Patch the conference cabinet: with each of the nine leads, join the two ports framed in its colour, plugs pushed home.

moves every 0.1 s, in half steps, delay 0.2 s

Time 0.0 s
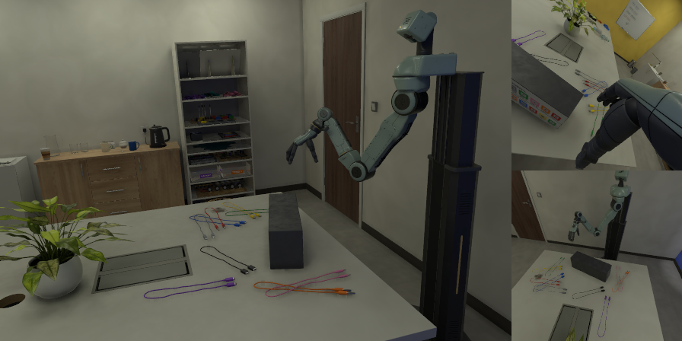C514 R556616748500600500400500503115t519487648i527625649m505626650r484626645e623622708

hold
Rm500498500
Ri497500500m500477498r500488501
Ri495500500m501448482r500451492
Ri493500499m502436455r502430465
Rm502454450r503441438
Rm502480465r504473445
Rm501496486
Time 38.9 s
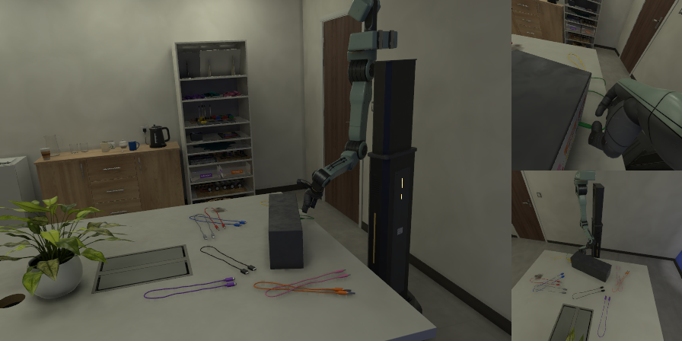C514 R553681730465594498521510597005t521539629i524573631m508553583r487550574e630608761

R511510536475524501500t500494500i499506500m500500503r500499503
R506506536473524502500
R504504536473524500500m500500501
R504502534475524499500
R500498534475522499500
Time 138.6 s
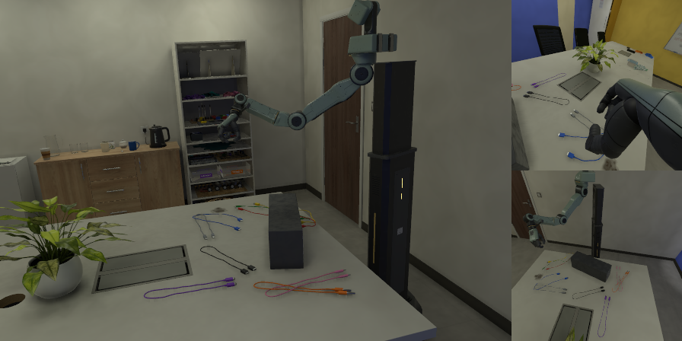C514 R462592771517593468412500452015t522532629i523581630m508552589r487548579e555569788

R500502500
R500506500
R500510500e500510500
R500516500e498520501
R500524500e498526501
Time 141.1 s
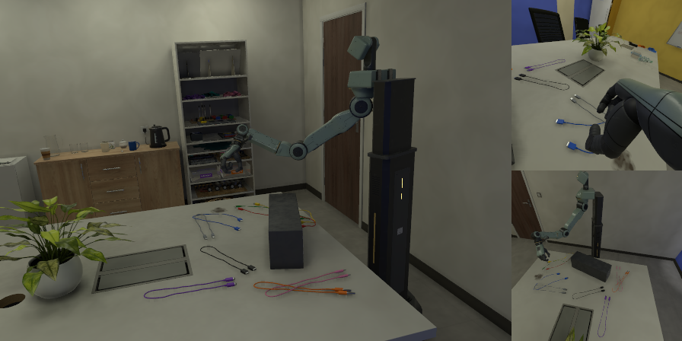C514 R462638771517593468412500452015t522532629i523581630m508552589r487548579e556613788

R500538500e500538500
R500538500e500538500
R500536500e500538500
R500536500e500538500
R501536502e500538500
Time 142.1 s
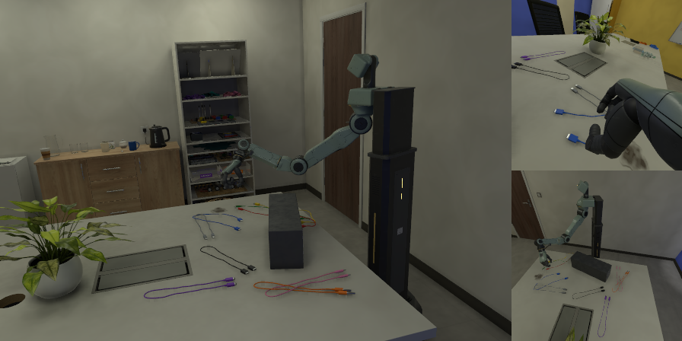C514 R462660771517593468412500452015t522532629i523581630m508552589r487548579e556635788

R500538500e500538500
R502536499e500538500
R502536499e500538500
R500536500e500538500
R500538500e498538501
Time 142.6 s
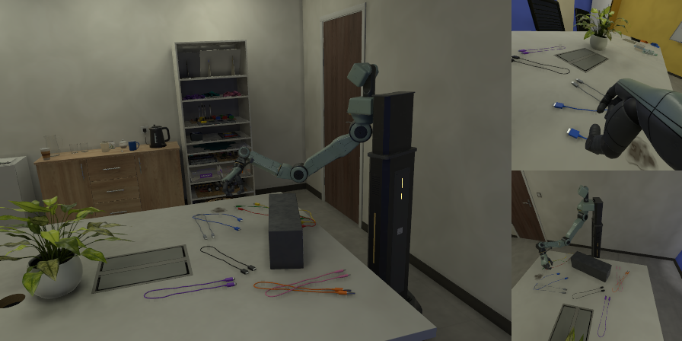C514 R462670771517593468412500452015t522532629i523581630m508552589r487548579e556646788

R500538500e500538500
R500538500e500538500
R500538500e500538500
R500536500e500538500
R500536500e500538500
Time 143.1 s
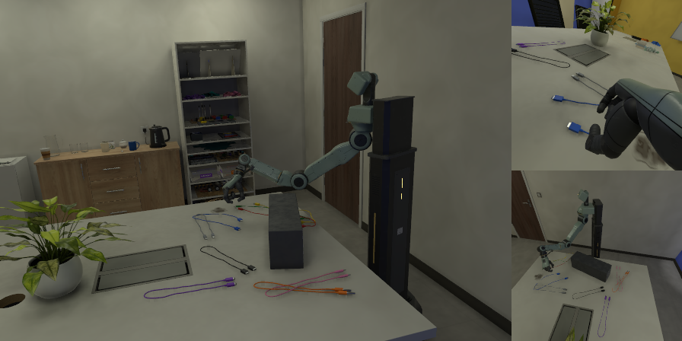C514 R462682771517593468412500452015t522532629i523581630m508552589r487548579e556656788

R500532500e498536501
R500526500e496534501
R500518500e498526501
R500512500e500514500
R500506500
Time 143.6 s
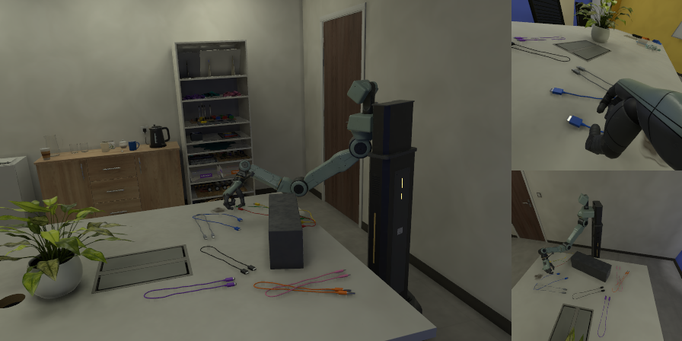C514 R462689771517593468412500452015t522532629i523581630m508552589r487548579e555666788

hold
hold
R502502499
R504506493500498500500t500497500i499503500
R506508486500494500500
R509512481500486500500
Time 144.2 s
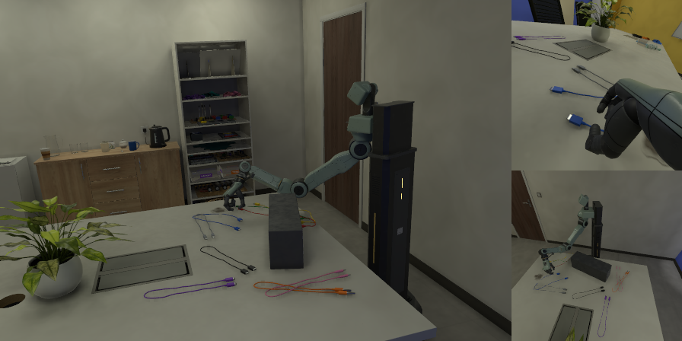C514 R463690771517593468413500451016t522531629i523581630m508552589r487548579e556667788

R510514476500478500500
R511514474500474500500
R511516474500474500500
R511526474500478500500
R510536478500486500500
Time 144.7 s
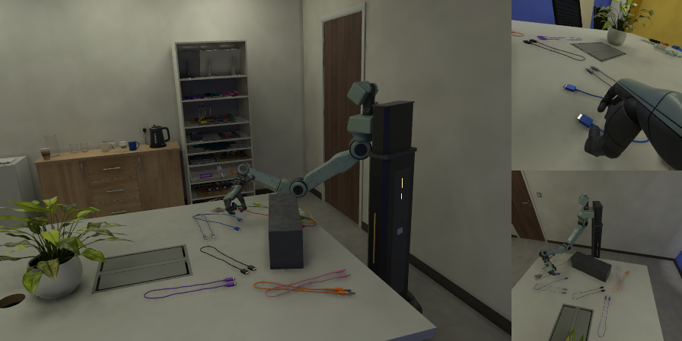C514 R466694764523593473425500433020t522529629i523584631m508552589r487548579e553664786

R507534488
R503526497
R500514500
R498504501500500500500
hold
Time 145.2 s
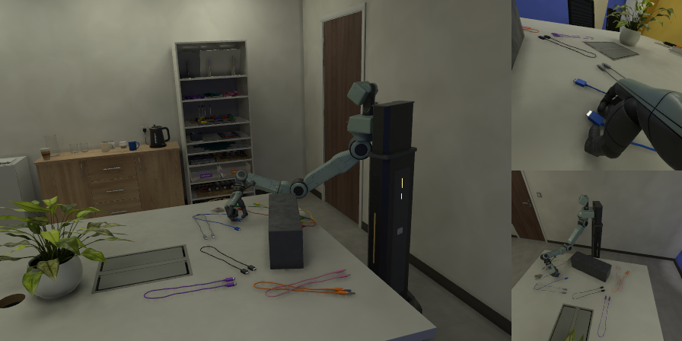C514 R467701761525593474428500430020t522529629i523584631m508552589r487548579e554666784

hold
R502500499
hold
R500502500
hold
R500502500t500502500i500498500
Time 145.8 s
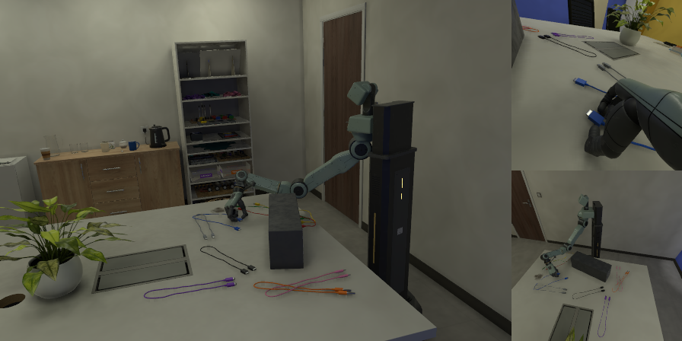C514 R467701761525593474428500430020t522529629i523583630m508552589r487548579e554666784

Rt500505500i500495500
hold
Ri501495500
R500504500i501495500
Rt500501500i501495500
R500502500t500502500i501495500
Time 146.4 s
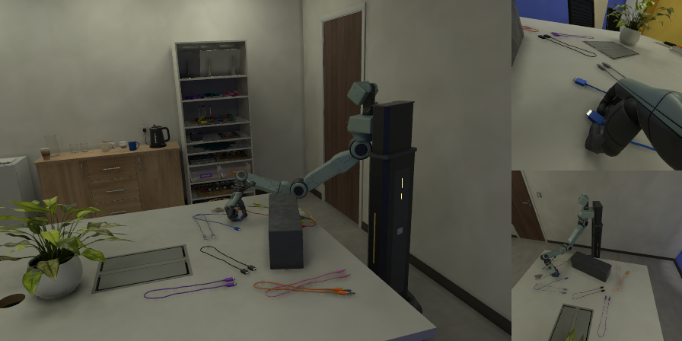C514 R467701761525593474428500430012t523534628i524577631m508552589r487548579e554666784

Rt499503500i500495500
Rt499500500i499500500
Rt500502499i500498498m500500499r500500499
Rt501504498i501496497m500500496r500500497
Rt501506498i501493497r500500496
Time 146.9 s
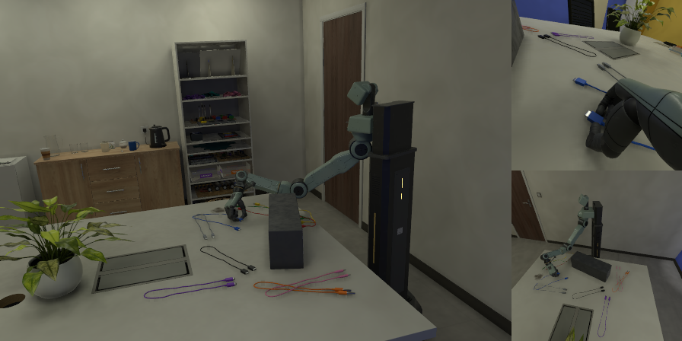C514 R467701761525593474428500430009t522535628i524573631m508552589r487548579e554666784

Rt500504499i501495498m500500496
R500502500t500502500i501496499m500500496r500500497
Rt500501500i501497499m500500496r500500497
Rm500500496r500500497
Rt500502499i500496498m500500496r500501497
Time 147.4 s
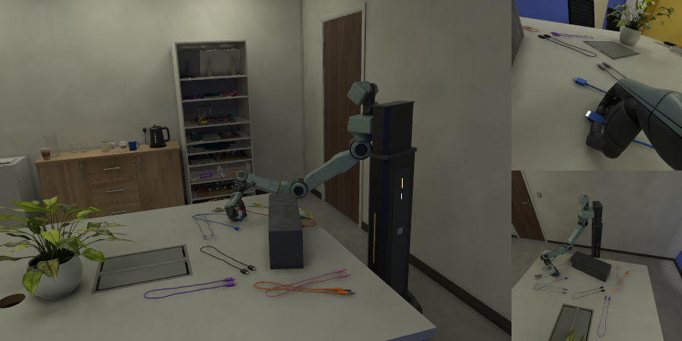C514 R467701761525593474428500430006t523537628i524572630m508553583r487548575e554666784

Rt500503499i501495498m500500496r500501497
Rt500504499i501494498r500501497
Ri501493497m500501498r500501497
Rt500505498m500501498
Rt500507497i501492496m500501499r500502499
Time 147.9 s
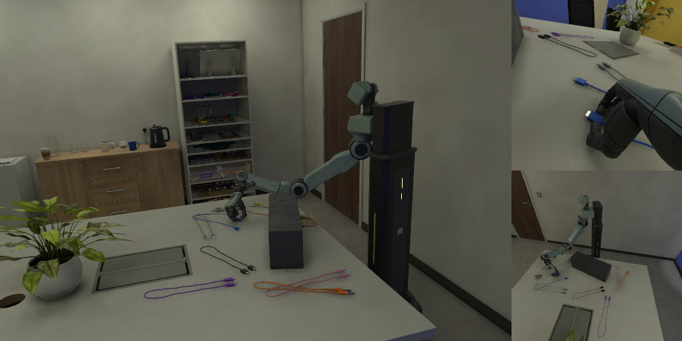C514 R467701761525593474428500430006t523537628i525572630m508553577r487549570e554666784

R500500500t501511496i502488494
R500498500
R500496500i502488495r500501499
Rt501506498i502492497m500500499
Rt501505498i501494497
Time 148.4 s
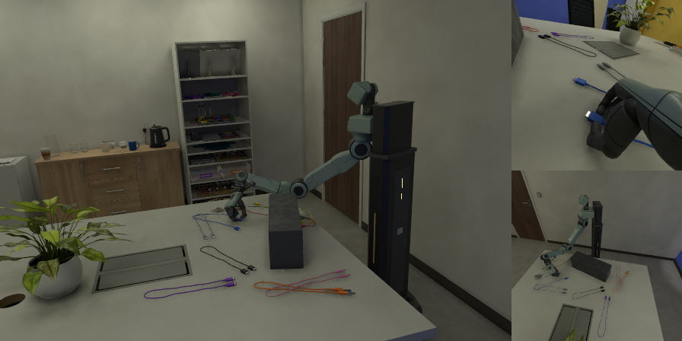C514 R467701761525593474428500430006t522537628i524572631m508554576r487552568e554666784

hold
hold
R500496500
R500490500e500490500
R500482500e500482500
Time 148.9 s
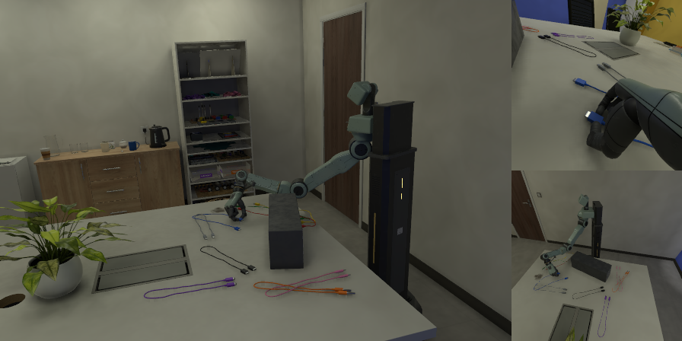C514 R467701761525593474428500430006t522537628i524572631m508554575r487552567e554665784

R500476500e500476500
R502472499e500470500
R500464500e500464500
R500458500e498460501
R500454500e498458501
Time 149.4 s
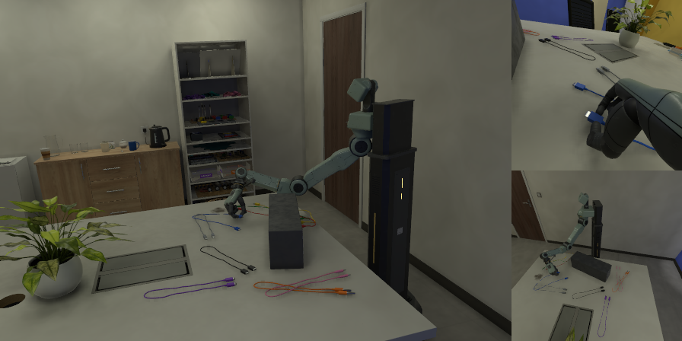C514 R467693761525593474428500430006t522537628i524572631m508554575r487552567e554658784

R500450500e498456501
R500454500e498456501
R502458499e500458500
R502456499e500458500
R500456500e498456501
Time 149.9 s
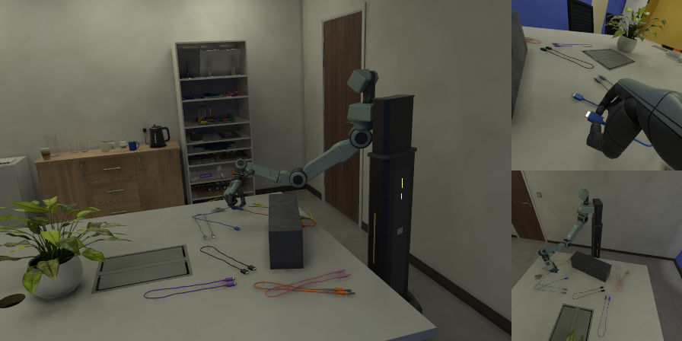C514 R467682761525593474428500430006t522537628i524572631m508554575r487552567e554646784

R500458500e498456501
R500460500e500458500
R500458500e500458500
R501456502e500458500
R501458502e500458500
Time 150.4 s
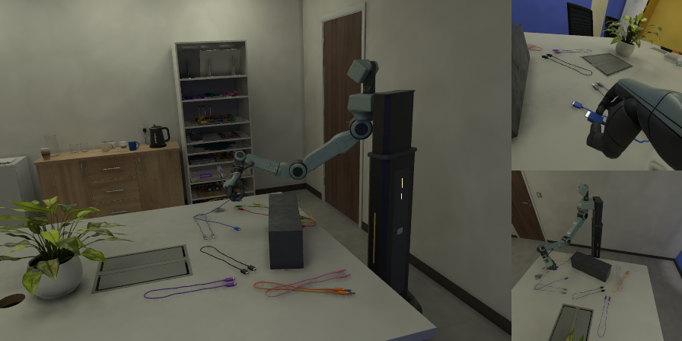C514 R467670761525593474428500430006t522537628i524572631m508554575r487552567e554634784

R500460500e500458500
R500456500e500458500
R502458499e500458500
R502456499e500458500
R500458500e500458500
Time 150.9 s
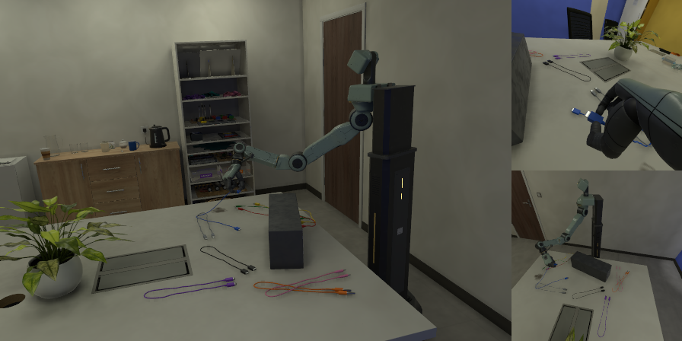C514 R467657761525593474428500430006t522537628i524572631m508554575r487552567e554622784

R500460500e498458501
R500460500e500458500
R500456500e500456500
R500454500e498456501
R500458500e500458500
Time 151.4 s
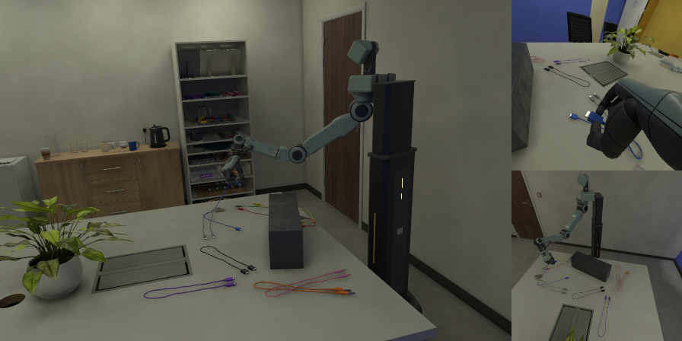C514 R467646761525593474428500430006t522537628i524572631m508554575r487552567e554611784

R500460500e500458500
R502460499e500458500
R502454499e500456500
R500456500e498456501
R500456500e498456501
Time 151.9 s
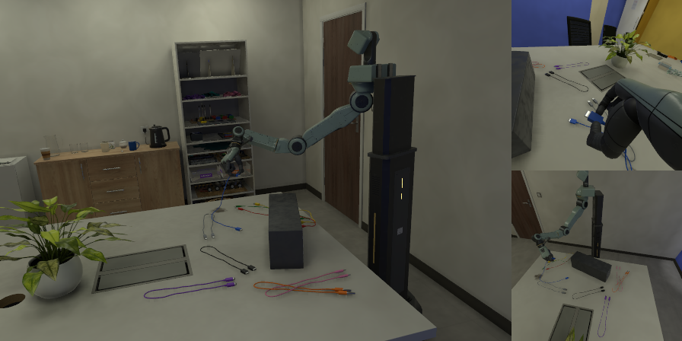C514 R467634761525593474428500430006t522537628i524572631m508554575r487552567e554599784

R500456500e500456500
R500458500e500456500
R501456502e500456500
R501456502e500458500
R500458500e500458500
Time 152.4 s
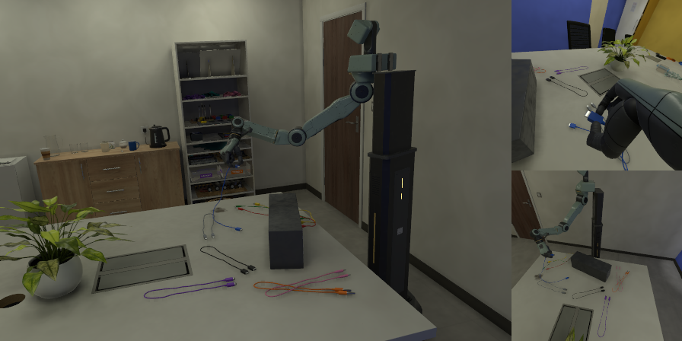C514 R467622761525593474428500430006t522537628i524572631m508554575r487552567e554586784

R502460499e500458500
R500462500e500458500
R500468500e500460500
R500476500e500470500
R500482500e500482500
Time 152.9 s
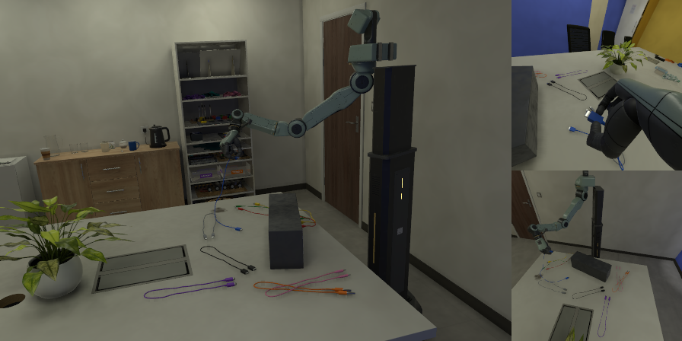C514 R467611761525593474428500430006t522537628i524572631m508554575r487552567e554575784

R500488500e500490500
R500494500
hold
hold
hold
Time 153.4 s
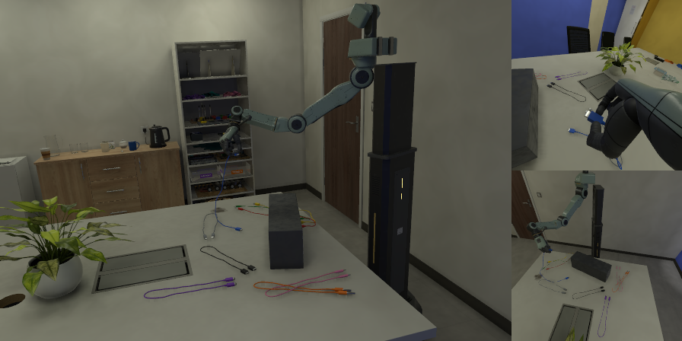C514 R467608761525593474428500430006t522537628i524572631m508554575r487552567e554572784

R497494503499504498500
R492490507498510499500
R483484511498516499500
R473478514497524497500
R466472518495530497500
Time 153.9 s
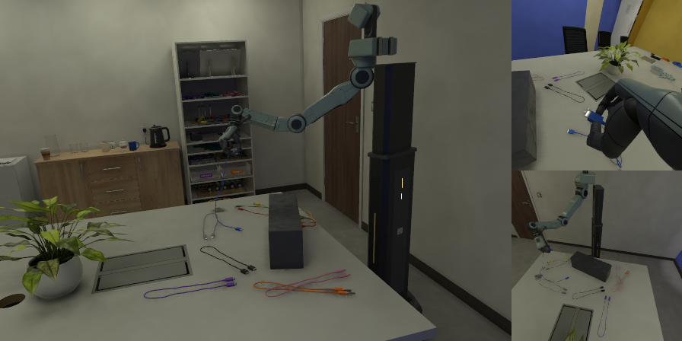C514 R465606762524593471424500436006t522537628i524572631m508554575r487552567e554572785

R463470522495534497500
R460466520496536499500
R460464518498536501500
R460464518500534500500t501506498i501492496
R457464517500534500500t501505498i501493496
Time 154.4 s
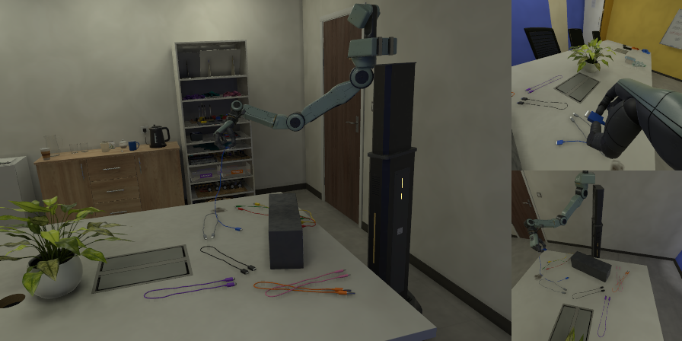C514 R454597767515591461407500463006t522537628i524572631m508554575r487552567e553569787

R453460516499536502500t502507498i502491496
R448456515499534504500t502508497i502490495
R447450512502530506500t501510497i502489495
R446450508502528508500t501511496i502488494
R447450503502526514500t502512495i503487493
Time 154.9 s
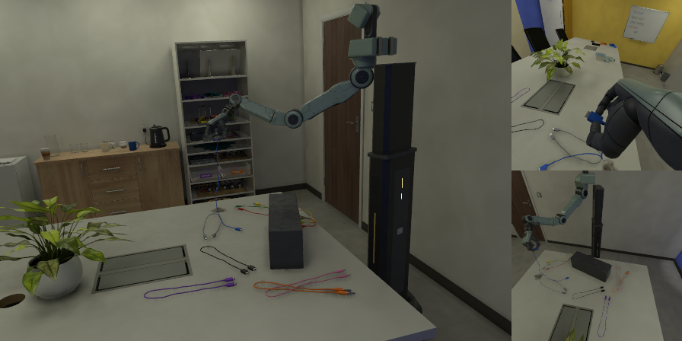C514 R438584772499591458400497497006t522537628i524571631m508554575r487552567e549564786

R449452498502524520500
R456454492504522526500i502487493
R461456489507522529500
R461454482506520527500
R462450476503516524500
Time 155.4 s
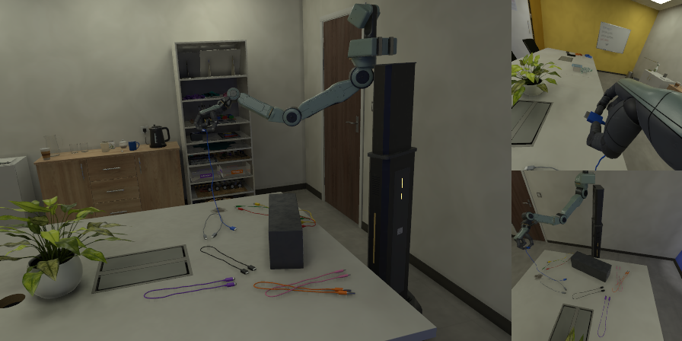C514 R425572771474589463404479517006t522537628i525571631m508554575r487552567e548563780

R462446470504512520500
R463444467504508513500
R468440464502504508500t502511496i502489494
R472438462501504504500t501507498i501492496
R478436461t501505499i501494497
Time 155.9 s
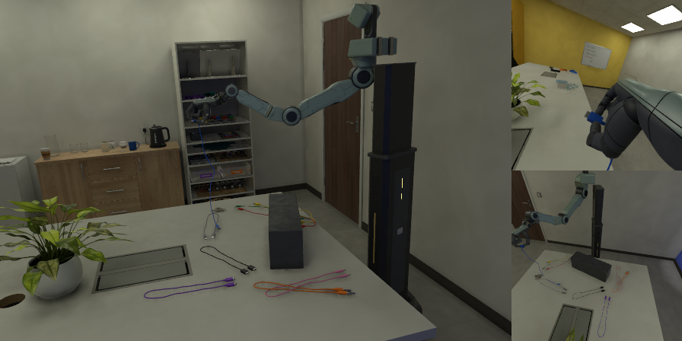C514 R414557763457585468410464525006t523537628i524571631m508554575r487552567e544557773

R484436461501502502500t501505498
R491434461
R495432462
R504432463501500502500
R511430466
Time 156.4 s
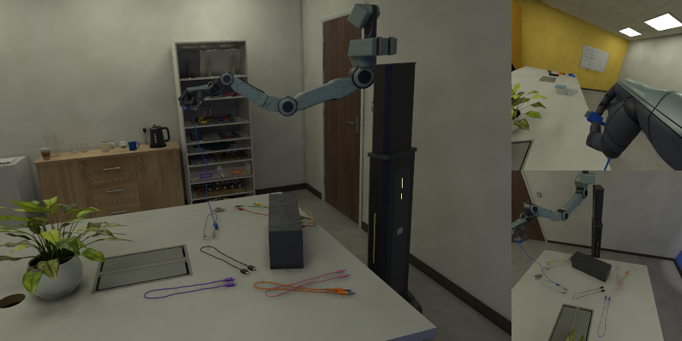C514 R409539752456584469411463526007t523537629i524571631m508554575r487552567e538543767

R516430470
R521428471
R524432476
R525434478
R520450484
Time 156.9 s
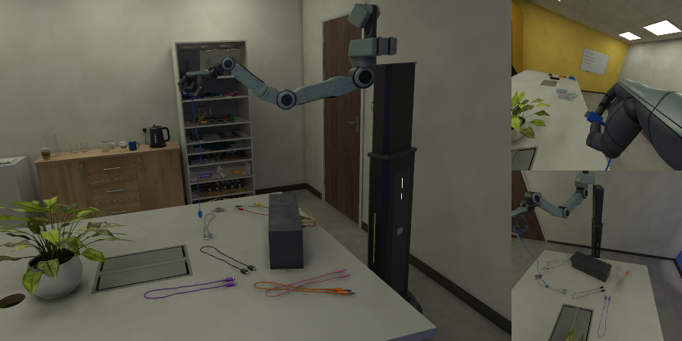C514 R414520744455584470411462527007t523537629i524571631m508554575r487552567e537535762

R516464489
R509480495
R504488499
hold
R502498499
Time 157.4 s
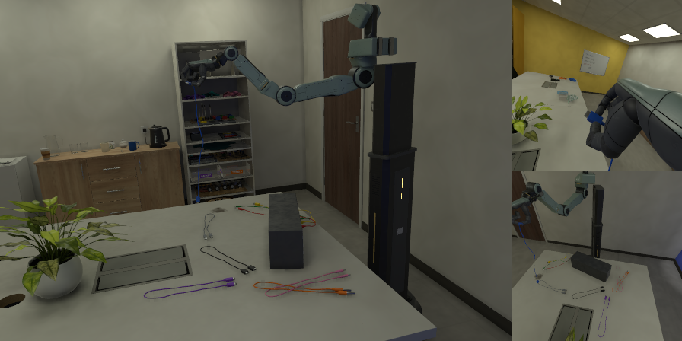C514 R417511741455584469411462526007t523537629i524571631m508554575r487552567e536532760

hold
hold
hold
hold
hold
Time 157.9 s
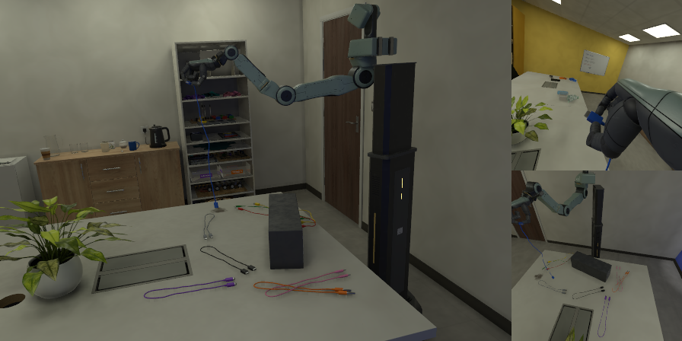C514 R417511741455584469411462526007t523537629i524571631m508554575r487552567e536531760

hold
hold
hold
hold
hold
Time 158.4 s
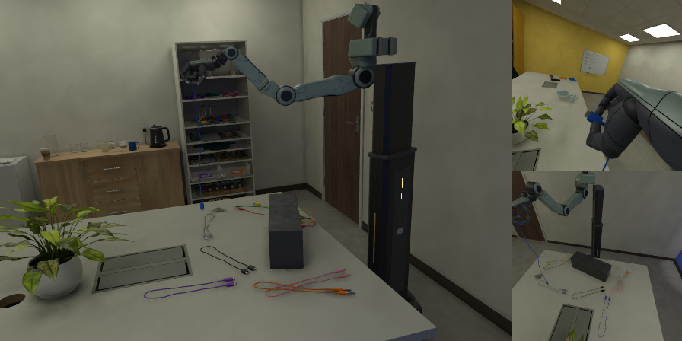C514 R417511741455584469411462526007t523537629i524571631m508554575r487552567e536531760

hold
hold
hold
hold
hold
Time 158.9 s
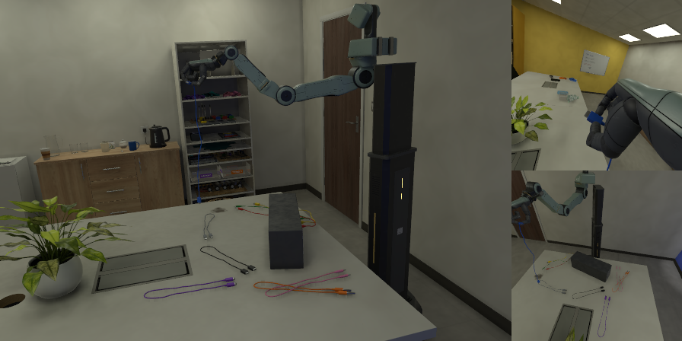C514 R417511741455584469411462526007t523537629i524571631m508554575r487552567e536531760

hold
hold
R502500501
R511500507
R520502513
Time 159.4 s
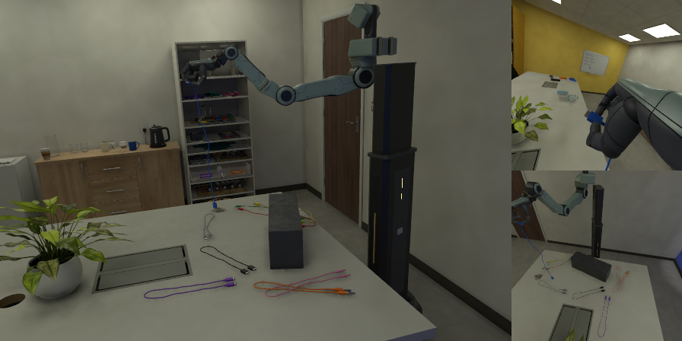C514 R418511741455584469411462526007t523537629i524571631m508554575r487552567e536532760

R532506518
R542508523
R552510528t501506498
R560512532t501508497i501492496
R570516538499498498500t502509496i502491495
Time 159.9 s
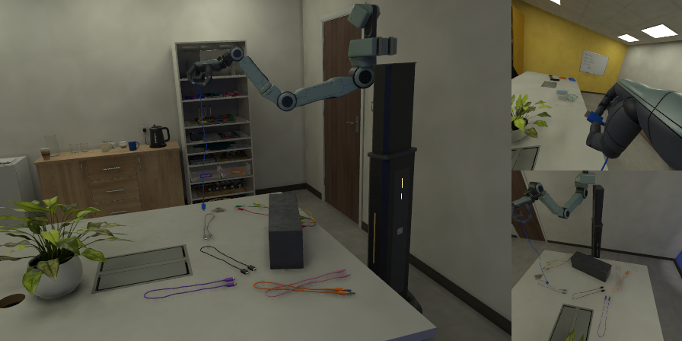C514 R429513747455584470412462527007t523537629i524571631m508554575r487552567e538542763

R580520543t502511496i502490495
R586526543t502512495i502489494
R588532545t502513495i502488493
R589540538
R586550535
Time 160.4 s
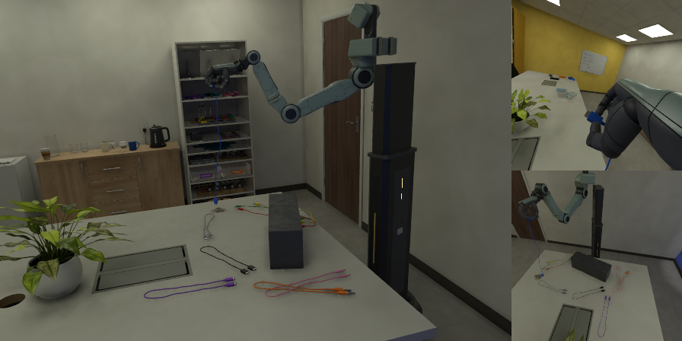C514 R449519757454583469412461526006t523537628i524571631m508554575r487552567e545559770

R581558528
R578566523
R575572515
R574576509501500498500
R570576504503502497500
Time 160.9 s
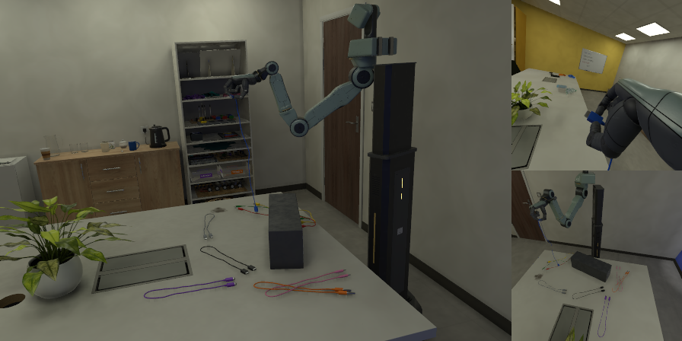C514 R471536765455584469412462526006t523537629i524571631m508554575r487552567e559580775

R571580500507502496500
R570580496513506494500
R569576492518510490500
R562568490522516489500
R553558490522522489500
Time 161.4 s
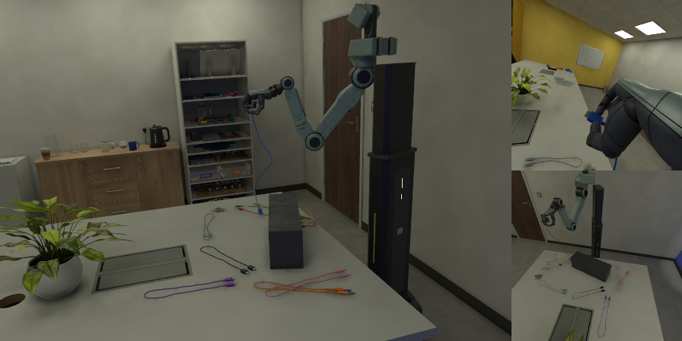C514 R493559765456588482412462529006t523537629i524571631m508554575r487552567e579598771

R545548491520528490500
R541542492515532494500
R541542492509534495500
R543542491507536496500
R552550491503536497500
